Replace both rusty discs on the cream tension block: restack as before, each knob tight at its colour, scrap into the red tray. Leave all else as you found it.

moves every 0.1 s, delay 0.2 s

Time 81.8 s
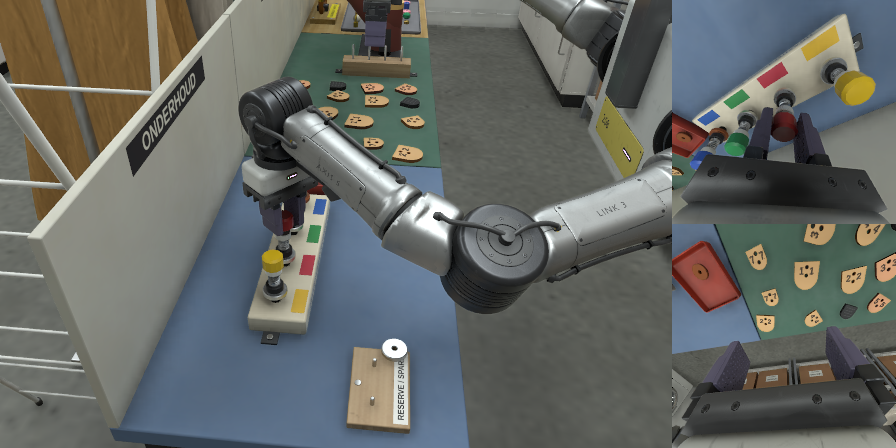C537 R519594531500600500510500600094e578565585 L480625412500600500425500434028e544602367

L501504500501523500500
L501502500500544500500
L501502500500556500500e500490496
L501502500500559500500e501485494
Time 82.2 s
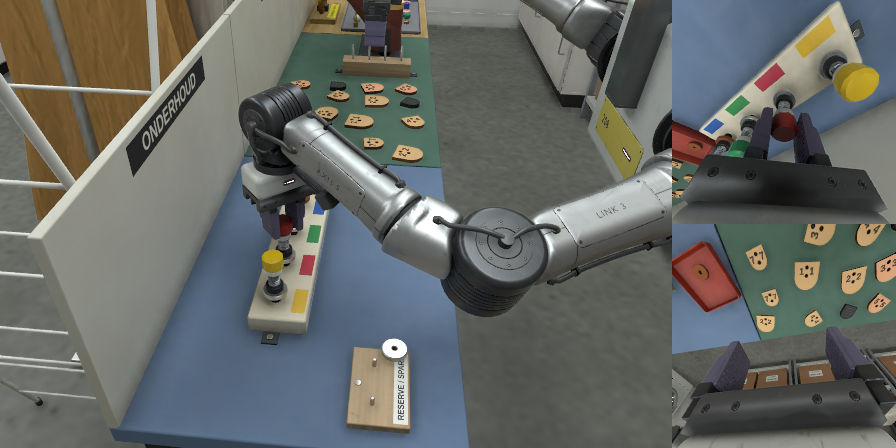C537 R519594531500600500510500600094e578565585 L480627412500600500413500451028e544603367

L501502500500558500500
L501502500500558500500
L501502500500558500500
L501502500500559500500
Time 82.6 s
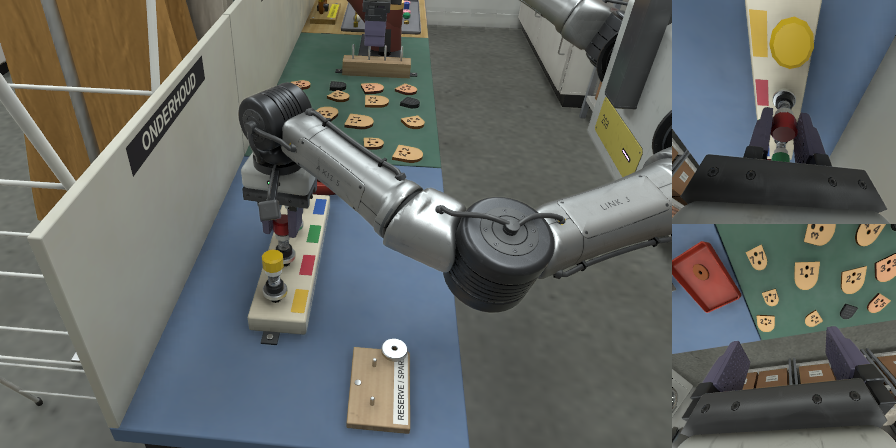C537 R519594531500600500510500600094e578566585 L480627412500600500405500531028e544599365

L501502500500559500500e501497498
L501502500500559500500
L502502500500558500500
L502502500500558499500
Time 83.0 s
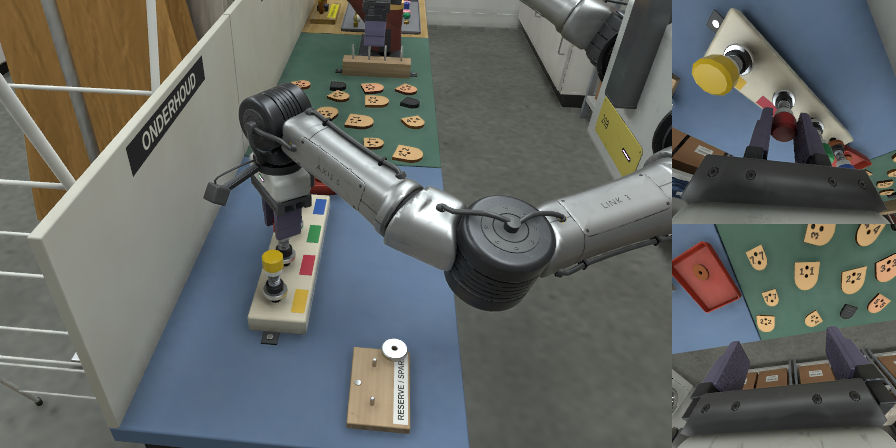C537 R519594531500600500510500600094e578565585 L480627412500600500469500595028e544597365

L502502500500559499500e500495499
L502502500500559500500
L502502500500558500500
L502502500500558499500
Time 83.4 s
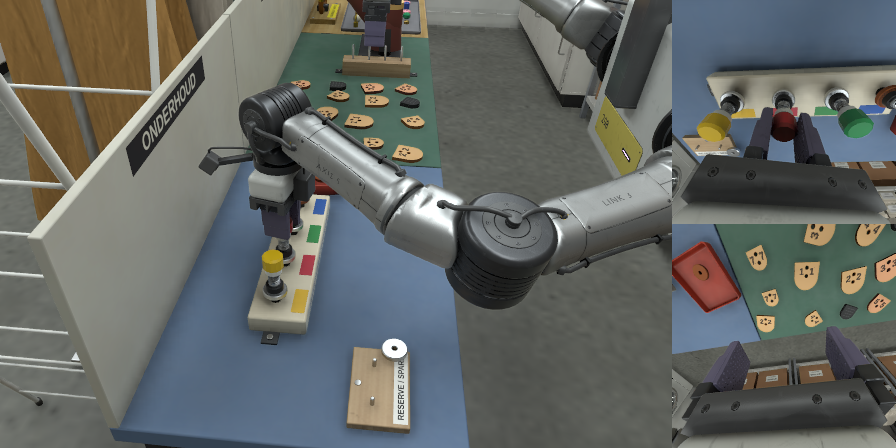C537 R519594531500600500510500600094e578566585 L480627412500600500541500591028e545597364

L501502500500558500500
L501502500500558500500e500495499
L501502499500559500500
L501502499500559500500
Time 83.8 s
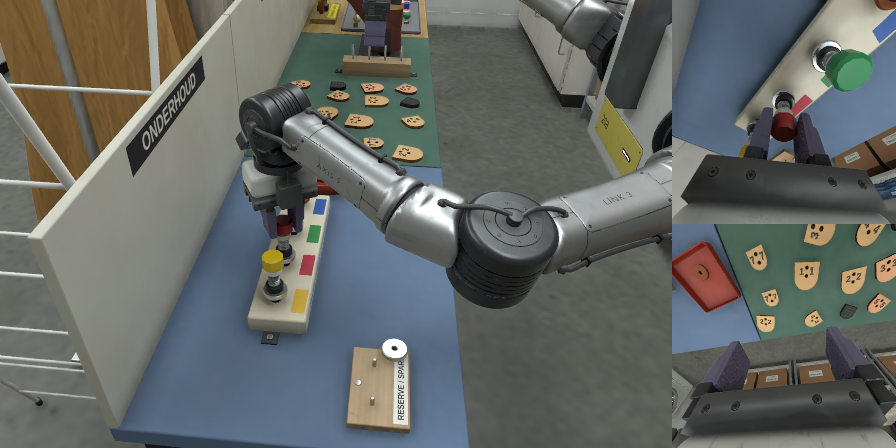C537 R519594531500600500510500600094e578566585 L480627412500600500595500531028e545596364

L501502499500558500500
L501502499500558500500
L501502500500558500500
L501502500500558500500e500496499
